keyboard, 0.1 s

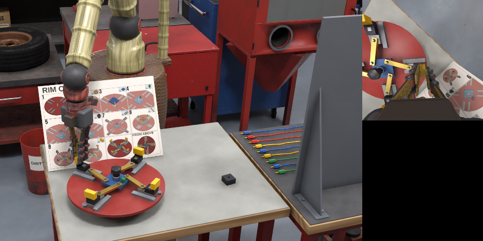R -293 919 1460, 0 100 0, -89 0 46, 14. Base. Camera 1041, 2 47 88, 100 -4 0

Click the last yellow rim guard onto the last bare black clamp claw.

> f3 x7
